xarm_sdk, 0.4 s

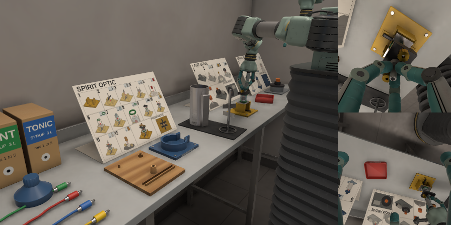R 393 -383 371, 0 0 -100, 0 100 0, 142, tips 0 -82 147, 71 41 147, -71 41 147. L 528 -88 146, 4 11 -99, -31 -94 -11, 7, tips 0 10 146, 10 -6 148, -11 -6 147. Base. Camera -298 1084 458, 75 -58 -32, -61 -79 -1
right.set_servo_cartesian([393.4, -382.7, 371.2, 179.9, 0.0, 180.0])
right.set_gripper_position(850)
right.move_thumb(0.0, -81.8, 146.7)
right.move_index(70.7, 40.8, 146.7)
right.move_middle(-70.7, 40.8, 146.7)
left.set_servo_cartesian([527.6, -88.2, 146.4, -173.5, -0.1, -18.2])
left.set_gripper_position(39)
left.move_thumb(0.0, 9.6, 146.1)
left.move_index(10.0, -6.2, 147.9)
left.move_middle(-11.0, -6.1, 147.3)
base.move(0.0, 0.0, 0.0)

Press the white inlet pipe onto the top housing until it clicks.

right.set_servo_cartesian([393.8, -382.7, 370.9, 179.9, -0.1, 180.0])
left.set_servo_cartesian([527.9, -88.4, 143.8, -173.5, 0.0, -18.2])
left.set_gripper_position(0)
left.move_thumb(0.0, -2.0, 140.1)
left.move_index(-8.7, 5.3, 135.7)
left.move_middle(6.4, 3.2, 136.3)
